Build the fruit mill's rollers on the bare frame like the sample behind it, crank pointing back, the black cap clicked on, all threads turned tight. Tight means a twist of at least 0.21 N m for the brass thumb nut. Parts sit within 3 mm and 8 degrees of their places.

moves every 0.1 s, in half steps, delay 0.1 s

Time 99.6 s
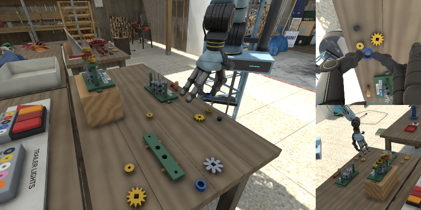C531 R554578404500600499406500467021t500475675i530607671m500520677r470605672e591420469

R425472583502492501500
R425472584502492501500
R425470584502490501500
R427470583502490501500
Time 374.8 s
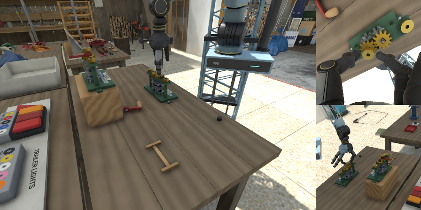C531 R504569455500600500519500598037t500468676i530623659m500529678r470625657e584418477

hold
hold
hold
Rt500502500i500502498m500498500
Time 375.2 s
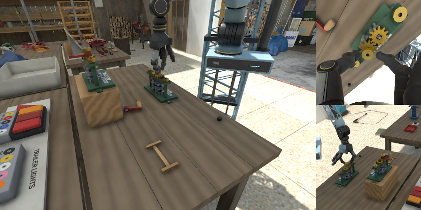C531 R504569455500600500539500592037t500468676i530623659m500529678r470625657e584419476

R500500500500496500500t500504500m500496500
R500500500500494500500t500504500m500496500
R500498500500494500500t500504500m500496500
R500498500500494500500t500504500m500496500
R500500500500492500500t500499500m500496500
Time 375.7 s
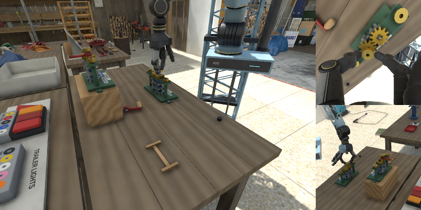C531 R504569455500600500536500593030t500472676i530622659m500525678r470625657e584419476

R500500500502472501500t500499500m500496500
R500500500502450501500t500503499i500502498m500496499r500499501
R500500500500428500500t500507498i500499501m500491497r500494505
R500500500500414500500t500511497i500495504m500485494r500493506
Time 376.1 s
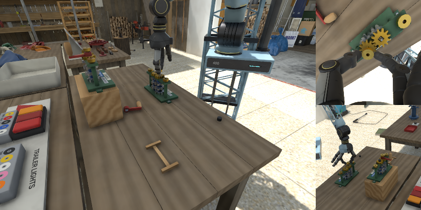C531 R504569455500600500518500598027t500472676i530622660m500523678r470624657e584418477

R500500500500408500500t500512497i500492506m500482493r500492506
R501498498500408500500i500492506m500482493r500492506
R501498498501408498500t500512496i500492506m500480492r500492506
R501500498500408500500i500492505r500492505
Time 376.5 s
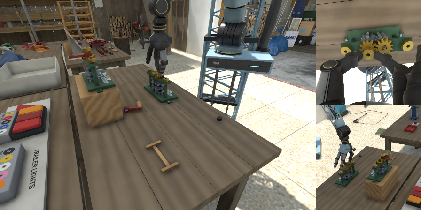C531 R504569456500600500456499590022t500476675i530614666m500521677r470615664e582418481

R501500498498408499500i500493505r500492505
R501498498498408499500i500495503m500480493r500492505
R502500496500408500500i500496502r500492505
R502498496500408500500i500499500r500492504
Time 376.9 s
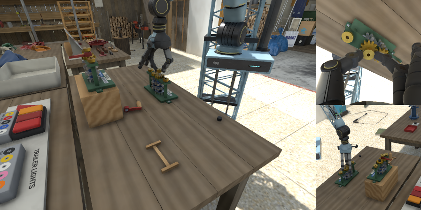C531 R504569456500600500410500543022t500477675i530606671m500522678r470606671e581418484

R502498496501410498500i500498501m500479492r500493503
R502500496501410498500t500510497i500496502r500494503
R503500497500410500500
R504500495498410499500
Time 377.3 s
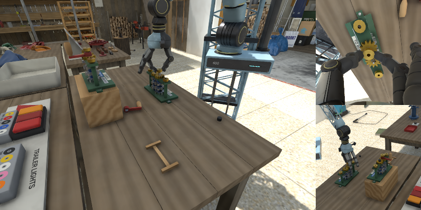C531 R504569456500600501402500479022t500477675i530603673m500522678r470597675e579417486

R504500495501412498500i500497501
R506500496501412498500
R506500496500412500500i500497501
R505500498498410499500t500511496i500496501
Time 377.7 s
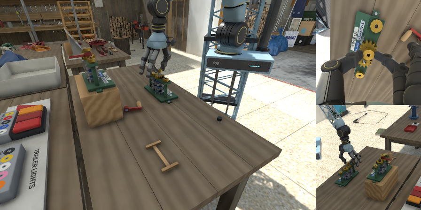C531 R503569455500600500434500425022t500476675i530598675m500522678r470595676e578417488

R505500498501410498500
R507500499501410498500
R507500499501412498500
R507500499501412498500
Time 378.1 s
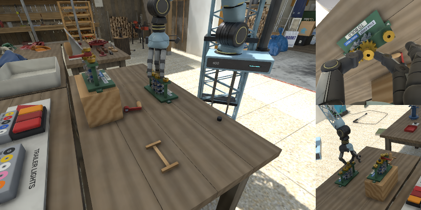C531 R503569455499600500492500400022t500476675i530594676m500521678r470595676e577417491

R507500499500412500500
R506500501500412500500
R506500501501412498500
R506500501501410498500
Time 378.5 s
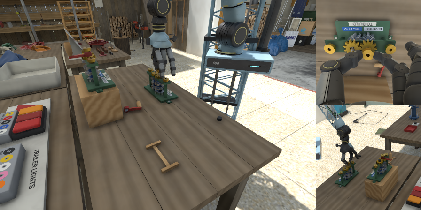C531 R503569455499600500553500415022t500475675i530594676m500521678r470595676e576417493

R505500502501410498500
R505500502500412500500
R505500502500412500500
R504500502500412500500
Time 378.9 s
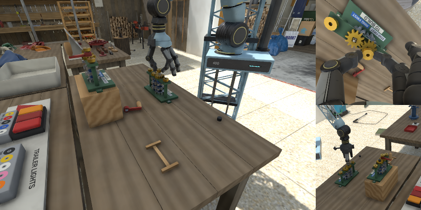C531 R504569455500600500593500464022t500475675i530594676m500520677r470595676e575417495

R504500502501422498500
R503500503501454498500
hold
R502500501500498500500
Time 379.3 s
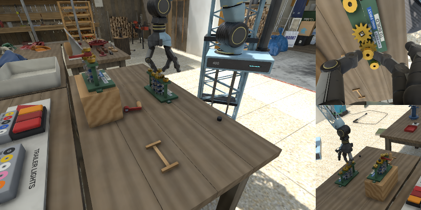C531 R504569455500600500599500515022t500475675i530594676m500520677r470595676e574417496

hold
hold
R501500503500504500500t500509497m500488496
R501500503500506500500t500502499m500497499
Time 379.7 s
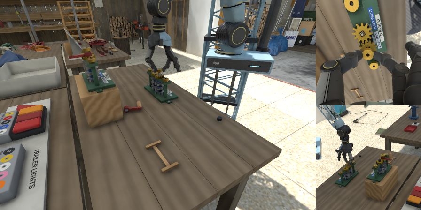C531 R504569455500600500599500516022t500475675i530594676m500520677r470595676e574417496

R502500501500512500500t500499500m500501500
R502500501500522500500
R501500503500550500500t500499500
R501500503500576500500m500501500
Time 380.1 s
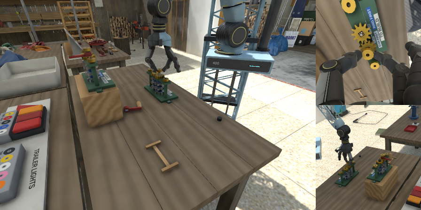C531 R504569455500600500600500508026t500473676i530594676m500522678r470595676e575417496

R502500501500588500500t500497500i500504498m500505500r500504498
R500500500500590500500t500495500i500514493m500507500r500515492
R500500500500590500500t500495500i500517491r500517491
R500500500500588500500t500497500i500520488m500503500r500516490
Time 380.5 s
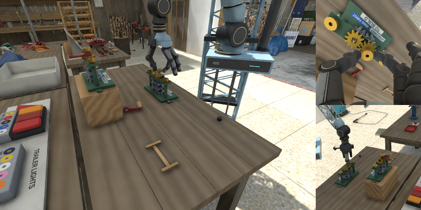C531 R504569455500600500587500451033t500470676i530599674m500526678r470600674e576417494

R500500500500588500500t500501500r500513490
R500500500500588500500i500511492r500511492
R500500500500588500500i500508494r500509493
R500500500500588500500r500506495
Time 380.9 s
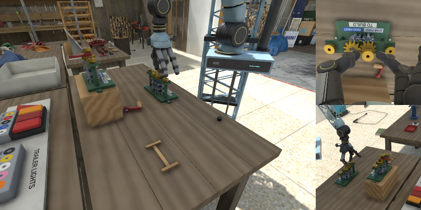C531 R504569455500600500541500409038t500468676i530619662m500529678r470619662e577417492

R500500500500588500500
R500500500500588500500i500501499
R500498500500588500500r500503498
R502498501500588500500
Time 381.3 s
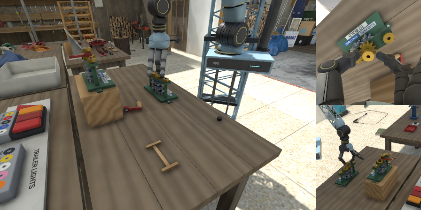C531 R504569455500600500479500402037t500469676i530624657m500529678r470622659e578417490

R502500501500588500500r500502498
R500500500500588500500
R500500500500588500500
R500500500500590500500e502500496
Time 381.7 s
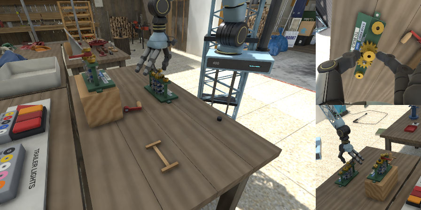C531 R504569455500600500425500434037t500469676i530625657m500529678r470625656e579417488

R500500500500590500500
R499500502500592500500
R501500498500592500500
R501500498500592500500
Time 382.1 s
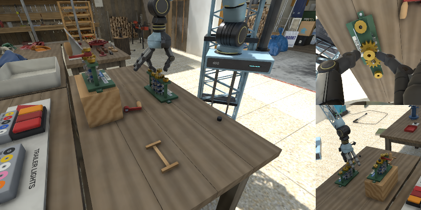C531 R504569455500600500400500494037t500469676i530625657m500529678r470625657e580417486

R500500500500590500500
R500500500500592500500
R502500501502592501500
R500500500502592501500
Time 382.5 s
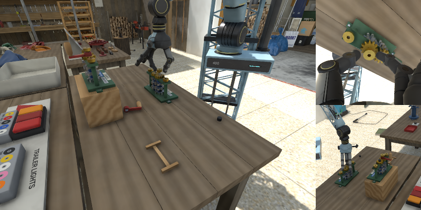C531 R504569455500600500417500556037t500469676i530625657m500529678r470625657e581418483

R500500500500592500500
R500500500500592500500
R500500500500590500500
R501500498500590500500
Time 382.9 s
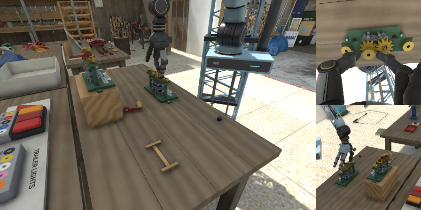C531 R504569456500600500470500595037t500469676i530625657m500529678r470625657e582418480

R500500500500592500500
R500500500500582500500
R500500500502548501500
hold
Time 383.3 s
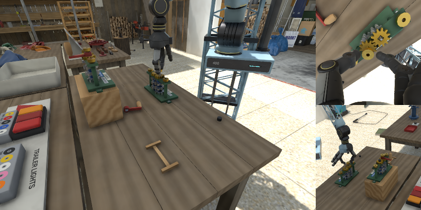C531 R504569455500600500533500594037t500469676i530625657m500529678r470625657e584419477

R500500500500500500500
hold
hold
R500500500500498500500t500503500m500498500
